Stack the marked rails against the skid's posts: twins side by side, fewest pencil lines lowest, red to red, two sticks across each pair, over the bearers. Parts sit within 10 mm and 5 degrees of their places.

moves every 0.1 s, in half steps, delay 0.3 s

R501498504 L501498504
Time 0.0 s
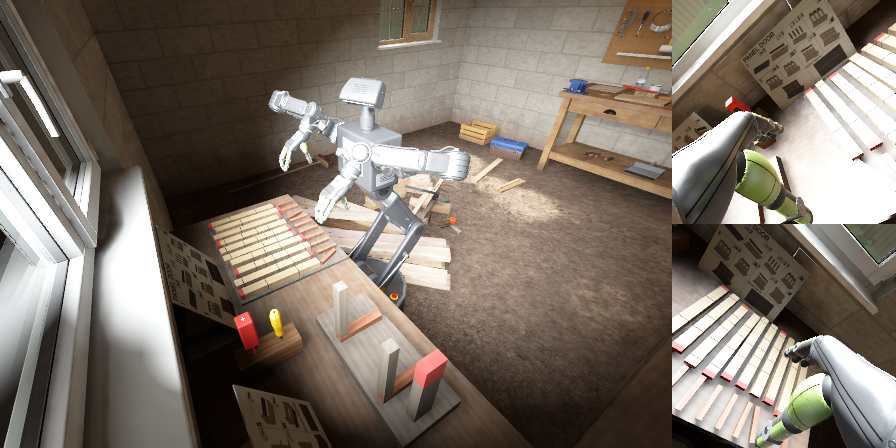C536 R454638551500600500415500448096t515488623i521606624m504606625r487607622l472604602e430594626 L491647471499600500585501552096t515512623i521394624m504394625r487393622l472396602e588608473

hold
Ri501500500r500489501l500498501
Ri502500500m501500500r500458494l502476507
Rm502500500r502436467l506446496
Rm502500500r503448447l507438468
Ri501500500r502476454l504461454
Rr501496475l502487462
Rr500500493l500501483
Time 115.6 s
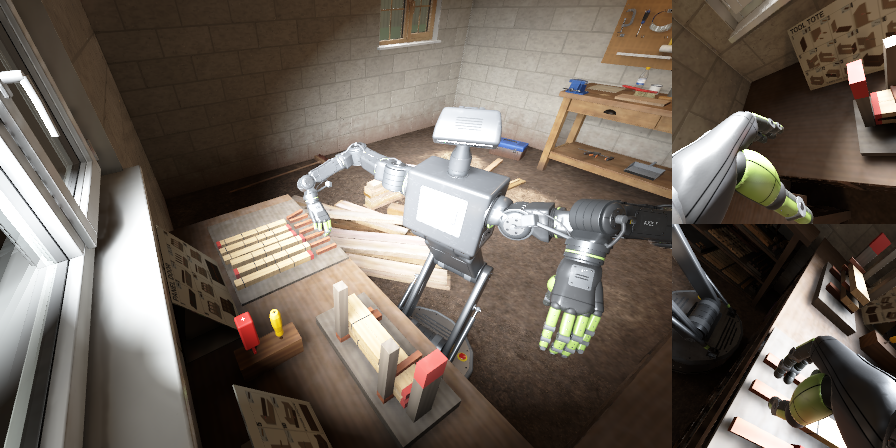C536 R478705520499600499553500415023t515527624i524565626m506566625r490540566l479539560e519643584 L601632345500600500548500588096t515512623i521394624m504394625r487393622l472396602e683607384

R502502499
R504512500
R508524499
R506528500
R504526500
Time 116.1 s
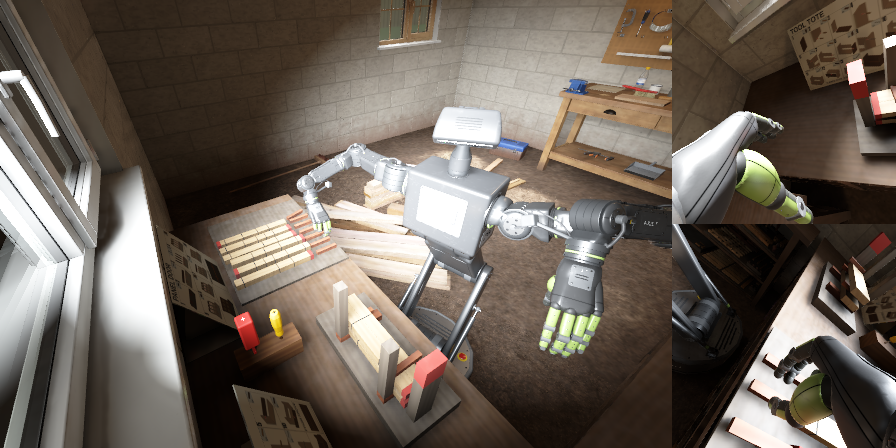C536 R478705520499600499552500415023t515527624i524565626m506566625r490540566l479539560e519644583 L601632345500600500548500588096t515512623i521394624m504394625r487393622l472396602e683607384

R500524500
R500524500
R499518498
R499512498
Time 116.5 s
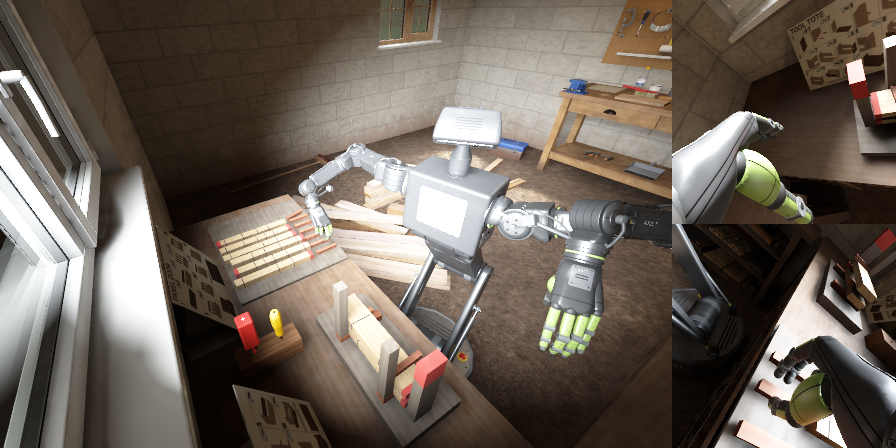C536 R479711520499600499552500415023t515527624i524565626m506566625r490540566l479539560e519644583 L601632345500600500548500588096t515512623i521394624m504394625r487393622l472396602e684607384

hold
hold
hold
Rt500505500i500494500m500495500
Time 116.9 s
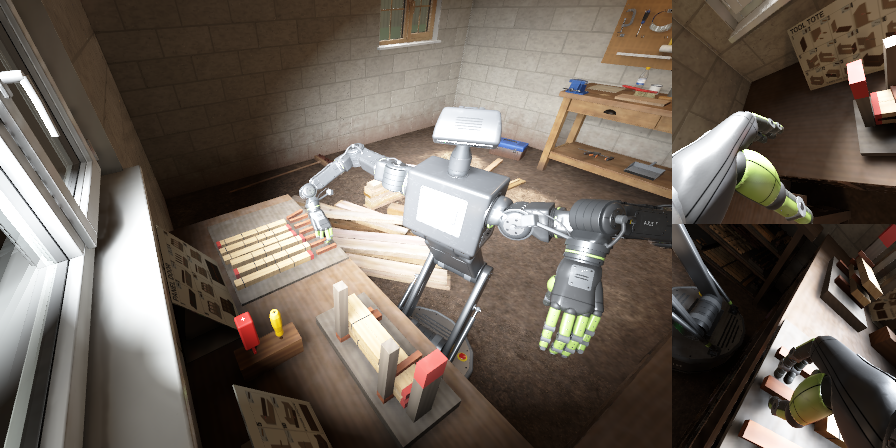C536 R479715520499600499552500415023t515527624i524565626m506566625r490540566l479539560e518644583 L601632345500600500548500588096t515512623i521394624m504394625r487393622l472396602e683607384

R500500500
Rt500505500i500493499
Rt500505500m500495500
Rt500503499m500499500
Rt501509497i499495498m500497498r500501498l500501498
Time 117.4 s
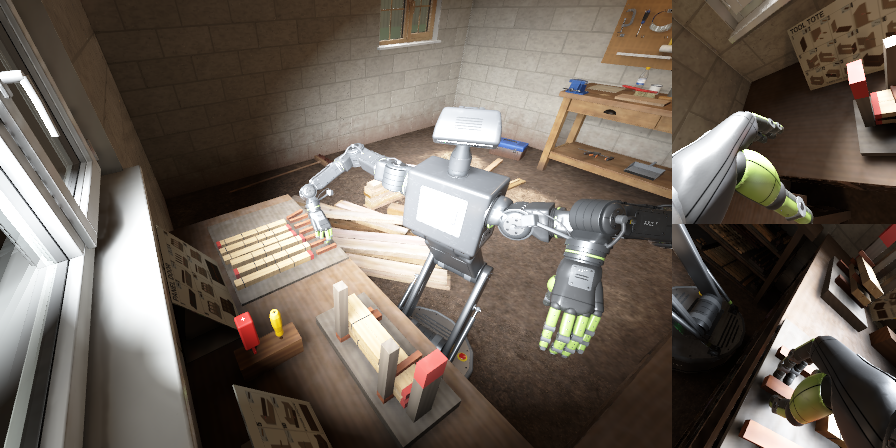C536 R479715520499600499552500415016t515531624i524561626m506562625r490540566l479539560e518644583 L601633345500600500548500588096t515512623i521394624m504394625r487393622l472396602e683607384

Rt501514495i498492498m500495497r500500497l501500497
R499494498t502516495m499494497
R499466498i498491497r500500497l501501497
R500436496m499493498r500500497l501501497
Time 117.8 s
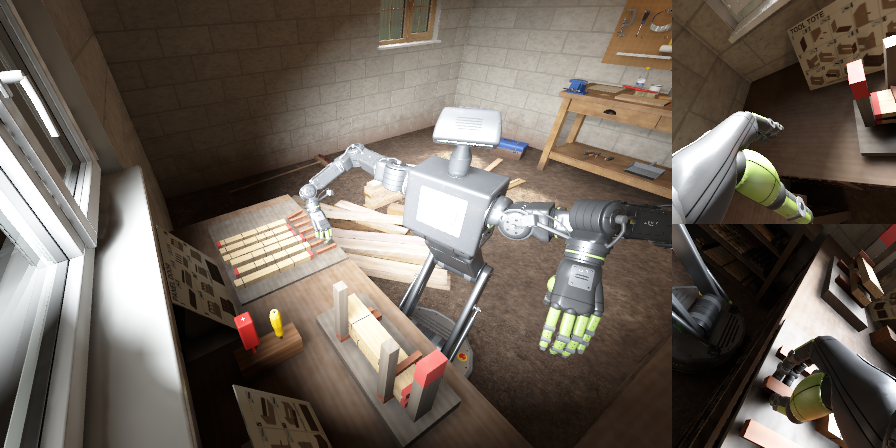C536 R479715520499600499552500415013t515532624i524559625m506560625r490540566l478539559e518644583 L601633345500600500548500588096t515512623i521394624m504394625r487393622l472396602e683607384

R505422479e508502503
R508422459r500500497l500500498
R512432425
R518442395m500494497r500501497l500500498
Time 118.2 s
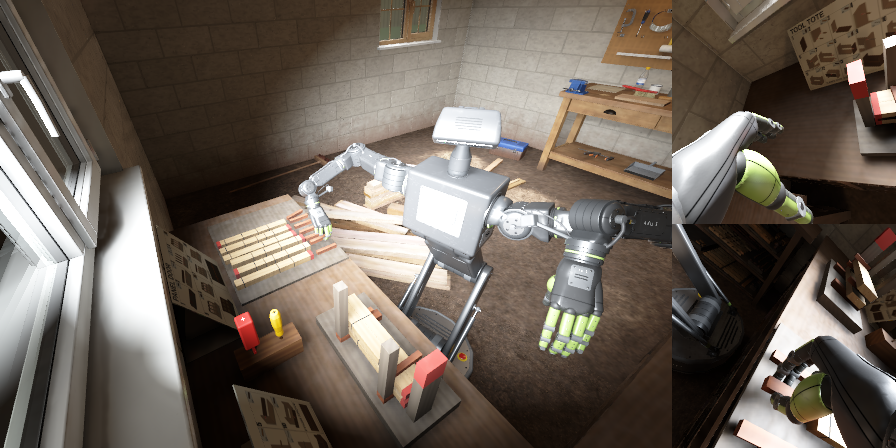C536 R479706519499600499552500415011t515533624i524559625m506560625r490540561l479540555e520644584 L601632345500600500548500588096t515512623i521394624m504394625r487393622l472396602e683607384

R520448379499500498500
R520452377499500498500
R522456378r499501499l500501499
R524462377
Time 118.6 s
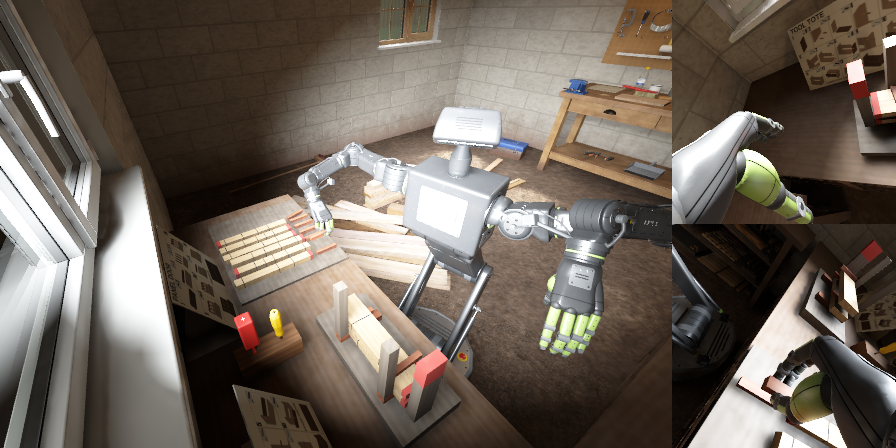C536 R482694505499600500553500415011t515533624i524559625m506560625r491540559l479540553e513643581 L601632345500600500548500588096t515512623i521394624m504394625r487393622l472396602e683607384

R528468376
R530476377r500501499l500501499
R542482379e433470403
R556488382e440466394
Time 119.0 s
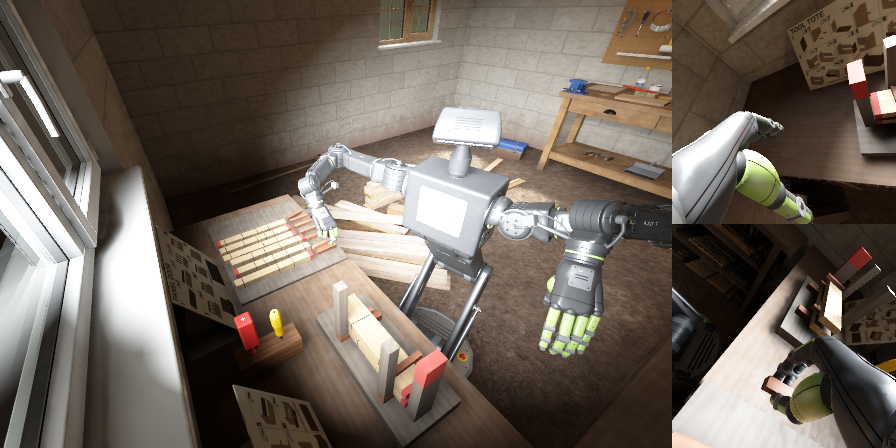C536 R487684478500600500553500415011t515533624i524559625m506560625r490541557l479541552e495638567 L601633345500600500548500588096t515512623i521394624m504394625r487393622l472396602e683607384

R564492388e450466386
R569496390e459472381
R571496394e470472377
R574498397e481472377
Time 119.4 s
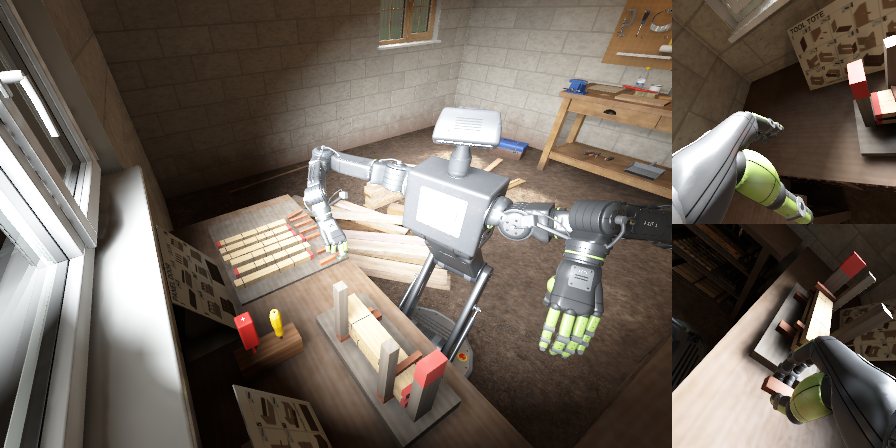C536 R496680452500600500553500415011t515533624i524559625m506560625r490542556l478542551e480631546 L601633345500600500548500588096t515512623i521394624m504394625r487393622l472396602e683607384

R574498401e493474374
R572498408e504474381
R555498430
R534500455
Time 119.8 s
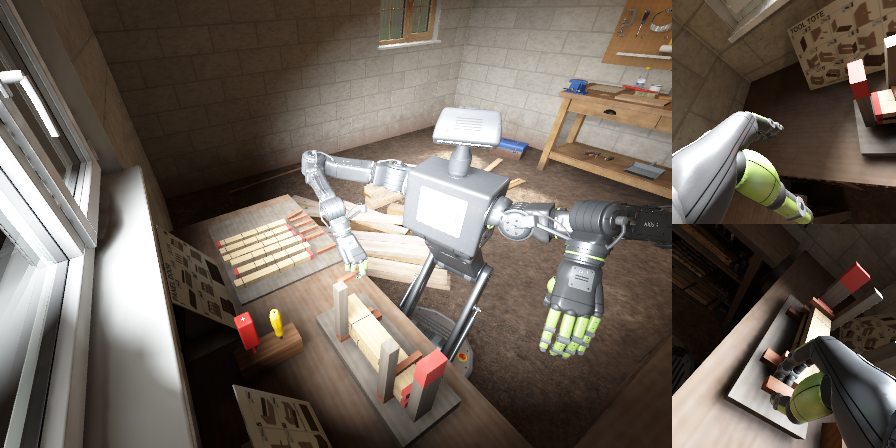C536 R512680428501600500553500415011t515533624i524559625m506560625r490542556l478542551e473625519 L601633344500600500548500588096t515512623i521394624m504394625r487393622l472396602e683607384

R514498482
hold
R497498503
hold
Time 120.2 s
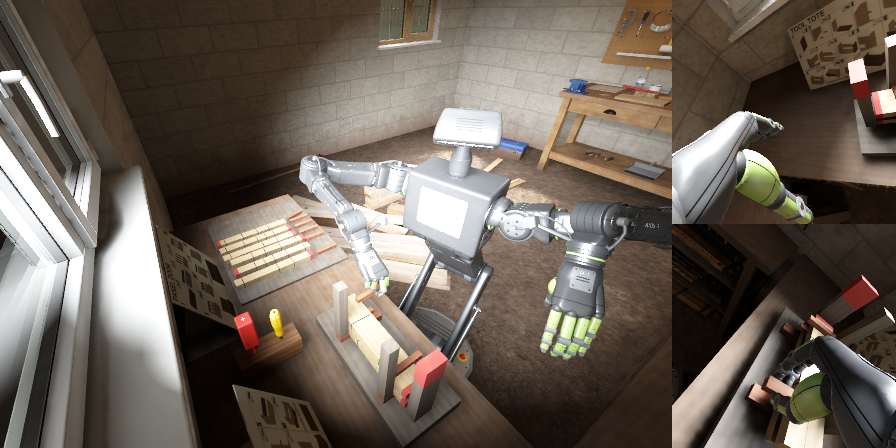C536 R525680412501600500553500415011t515533624i524559625m506560625r490542556l478542551e474621498 L601633344500600500548500588096t515512623i521394624m504394625r487393622l472396602e683607384

hold
hold
R500498504
R500498506
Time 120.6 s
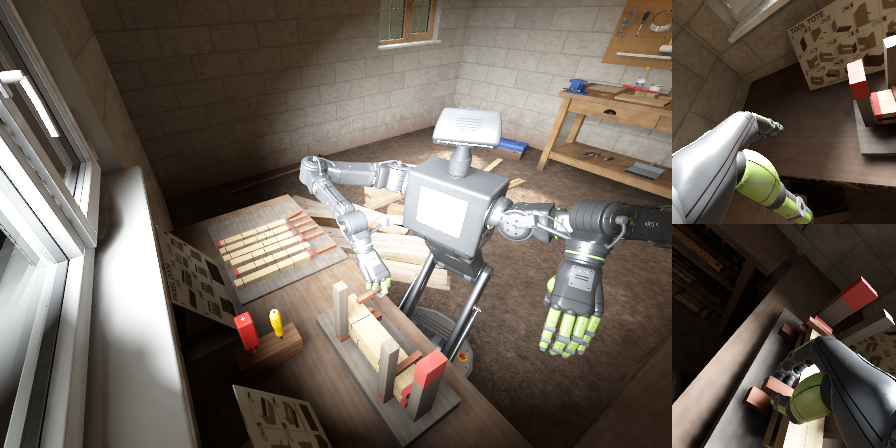C536 R525680412501600499553499415011t515533624i524559625m506560625r490542556l478542551e475621497 L601633344500600500548500588096t515512623i521394624m504394625r487393622l472396602e683607384

hold
hold
hold
R485500489500502500500
